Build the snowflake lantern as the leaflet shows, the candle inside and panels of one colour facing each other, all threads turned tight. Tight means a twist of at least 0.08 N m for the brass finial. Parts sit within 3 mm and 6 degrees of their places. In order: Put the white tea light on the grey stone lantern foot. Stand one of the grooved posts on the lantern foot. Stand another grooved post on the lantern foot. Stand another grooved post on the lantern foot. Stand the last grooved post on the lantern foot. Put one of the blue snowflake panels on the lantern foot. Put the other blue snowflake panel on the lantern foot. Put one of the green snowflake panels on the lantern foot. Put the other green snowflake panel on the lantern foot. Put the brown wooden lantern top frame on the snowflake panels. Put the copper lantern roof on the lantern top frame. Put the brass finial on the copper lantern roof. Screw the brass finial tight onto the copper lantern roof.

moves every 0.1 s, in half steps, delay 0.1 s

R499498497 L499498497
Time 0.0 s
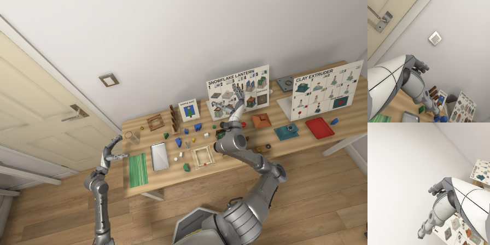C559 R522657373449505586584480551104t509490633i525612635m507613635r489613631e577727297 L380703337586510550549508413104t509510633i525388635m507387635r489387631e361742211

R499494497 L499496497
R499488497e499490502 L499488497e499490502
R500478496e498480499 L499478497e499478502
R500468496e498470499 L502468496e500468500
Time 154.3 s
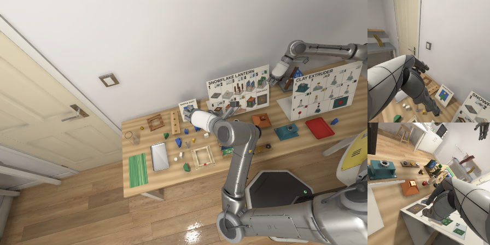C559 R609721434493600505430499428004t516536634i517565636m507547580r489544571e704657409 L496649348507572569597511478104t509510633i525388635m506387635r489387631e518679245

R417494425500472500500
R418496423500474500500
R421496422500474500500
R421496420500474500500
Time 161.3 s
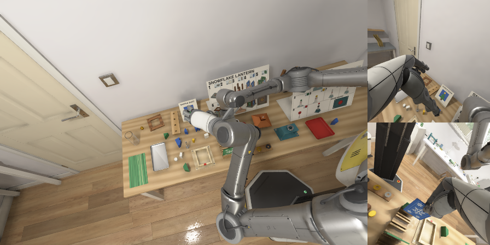C559 R530711346491600498521500402000t517544634i518557635m507549568r488546560e610660388 L496649348507572569597511478104t509510633i525388635m507387635r489387631e518679245

R523470521500506500500t503529486
R539454538500514500500t503529486
R555442555498520499500t503529486
R566440565498524499500t503529486
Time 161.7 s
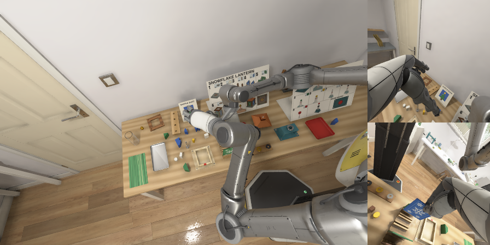C559 R535704351491600499514500401000t517544634i518557635m507549568r488546560e619660396 L496649348507572569597511478104t509510633i525388635m507387635r489387631e518679245

R572446570497526501500t503529486
R575454573498526499500t503529486
R576462576498528499500t503529486
R578470577498530499500t503529486
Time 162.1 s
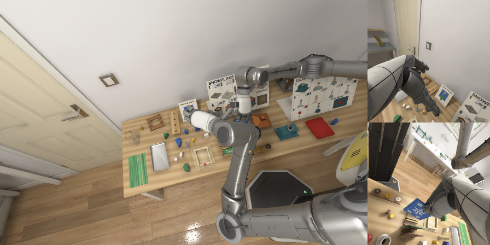C559 R548695364490600500498499400000t517544634i518557635m507549568r488546560e634660406 L496649348507572569597511478104t509510633i525388635m506387635r489387631e518679245

R579476578498530499500t503529486
R580480581498528499500t503529486
R580482581498528499500t503529486
R580486581498530499500t503529486
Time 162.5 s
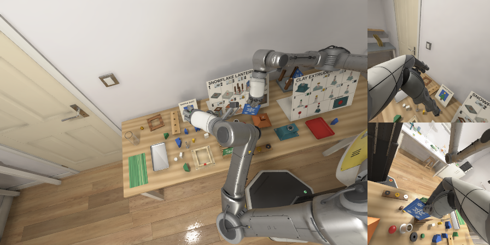C559 R564689381490600501476498403000t517544634i518557635m507549568r488546560e656659413 L496649348507572569597511478104t509510633i525388635m506387635r489387631e518679245

R580490581498530499500t503529486
R580494581498530499500t503529486
R579496578500530500500t503529486
R579498578500530500500t503529486
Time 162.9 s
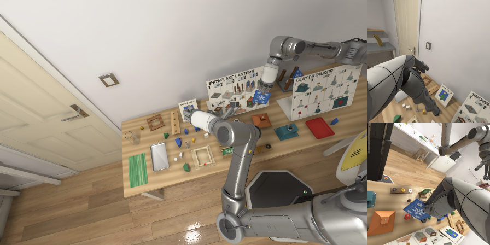C559 R581687399490600502455497411000t517544634i518557635m507549568r488546560e679655416 L496649348507572569597511478104t509510633i525388635m506387635r489387631e518679245

R579498578500530500500t503529486
R579498578498530499500t503529486
R579500578498530499500t503529486
R579502580501530498500t503529486
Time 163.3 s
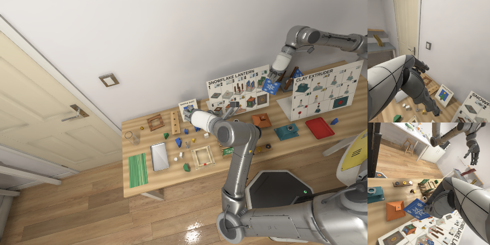C559 R598687416490599503436496423000t517544634i518557635m507549568r488546560e700650414 L496649348507572569597511478104t509510633i525388635m507387635r489387631e518679245

R579502580501528498500t503529486
R579502578500530500500t503529486
R579504578500530500500t503529486
R578506577500530500500t503529486
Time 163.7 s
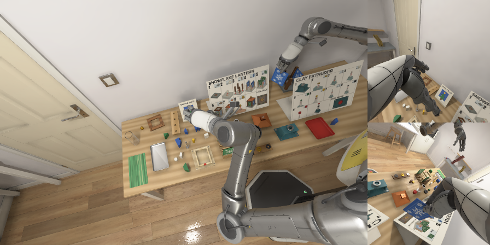C559 R615688434491600504421495439000t517544634i518557635m507549568r488546560e715644410 L496649348507572569597511478104t509510633i525388635m506387635r489387631e518679245

R578508577500530500500t503529486
R579510575501530498500t503529486
R578514577501530498500t503529486
R574524575500528500500t503529486
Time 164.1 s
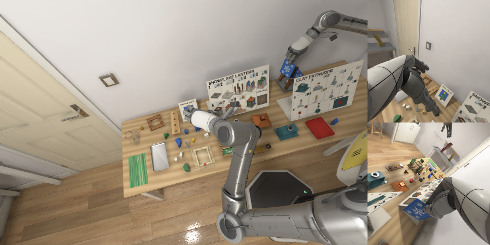C559 R632690451492600505409495458000t517544634i518557635m507549568r488546560e724640406 L496649348507572569597511478104t509510633i525388635m506387635r489387631e518679245

R571534572502528501500t503529486
R560548559503524499500t503529486
R545560540501516498500t503529486
R523560521501510498500t503529486
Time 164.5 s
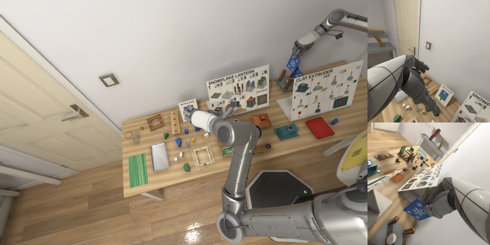C559 R648699468492600506403494479000t517544634i518557635m507549568r488546560e726643403 L496649348507572569597511478104t509510633i525388635m506387635r489387631e518679245

R508548506t503529486
R499530497t503529486
Rt503529486
Rt503529486
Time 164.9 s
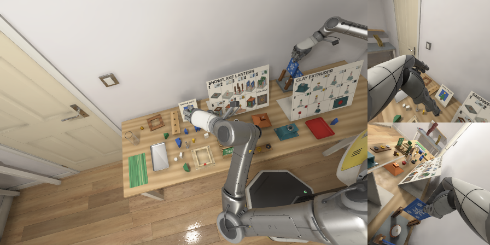C559 R650708470493600507402494482000t517544634i518557635m507549568r488546560e725647402 L496649348507572569597511478104t509510633i525388635m506387635r489387631e518679245

Rt503529486
Rt503529486
R499498497t503529486
Rt503529486
R497498496t503529486
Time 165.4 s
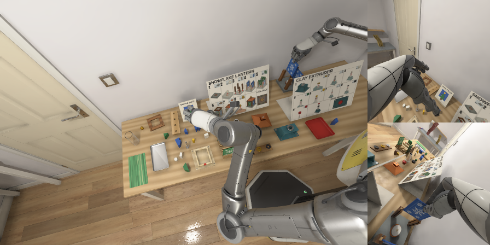C559 R650708470493600507402495481000t517544634i518557635m507549568r488546560e725647402 L496649348507572569597511478104t509510633i525388635m506387635r489387631e518679245

Rt503529486
R498496495t503529486
Rt503529486
Rt503529486
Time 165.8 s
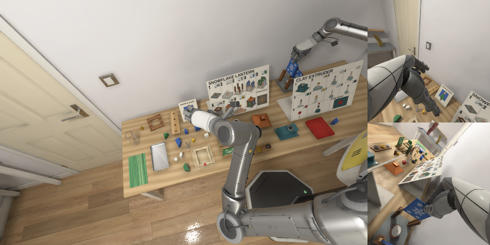C559 R650708470493600507402495481000t517544634i518557635m507549568r488546560e724647402 L496649348507572569597511478104t509510633i525388635m507387635r489387631e518679245

R499498497t503529486
R499502497501500503500t502529486
R499508497500500504500t502529486
R502510496t502529486
R501508498t502529486
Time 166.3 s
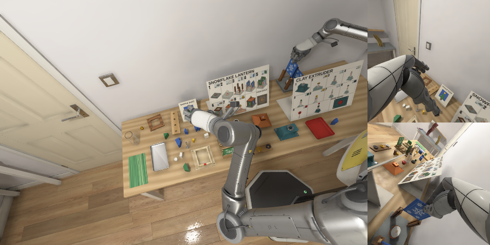C559 R650709470492599507402493482000t517544634i518557635m507549568r488546560e724648402 L496649348507572569597511478104t509510633i525388635m506387635r489387631e518679245

Rt502529486
Rt502529486
Rt502529486
Rt502529486
R500498496t502529486
Rt502529486
Rt502529486
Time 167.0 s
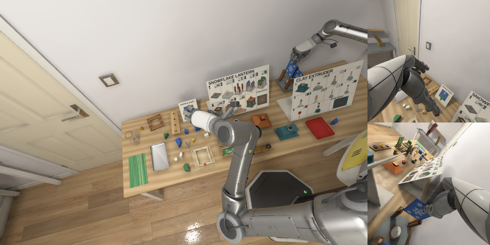C559 R650711470491599507402493482000t517544634i518557635m507549568r488546560e724649401 L496649348507572569597511478104t509510633i525388635m506387635r489387631e518679245

R502496496t502529486
Rt502529486
R500496496t502529486
Rt502529486
Rt502529486
Rt502529486
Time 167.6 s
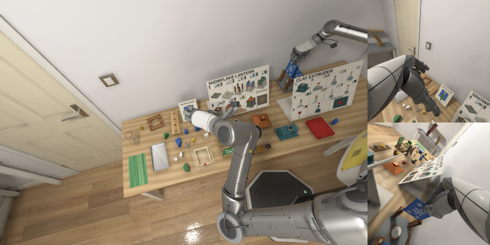C559 R650711470491599507402493482000t517544634i518557635m507549568r488546560e724649401 L496649348507572569597511478104t509510633i525388635m507387635r489387631e518679245

Rt502529486
R499500497t502529486
Rt502529486
R502500496t502529486
Rt502529486
R500500496t502529486
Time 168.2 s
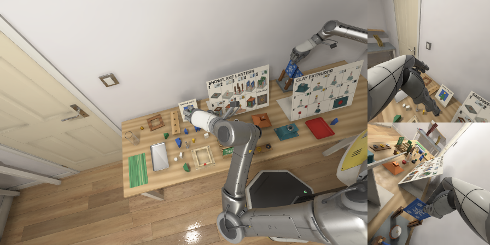C559 R650711470491599507402493481000t517544634i518557635m507549568r488546560e724649401 L496649348507572569597511478104t509510633i525388635m506387635r489387631e518679245

Rt502529486
R499500497t502529486
R499502497t502529486
Rt502529486
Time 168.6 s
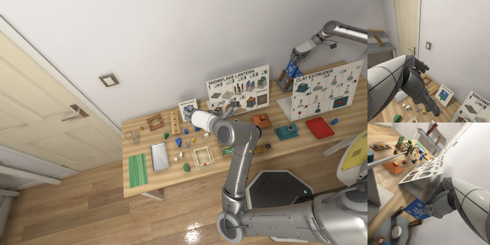C559 R650712470491599507402493481000t517544634i518557635m507549568r488546560e724650401 L496649348507572569597511478104t509510633i525388635m507387635r489387631e518679245

R502500496t502529486
Rt502529486
Rt502529486
Rt502529486
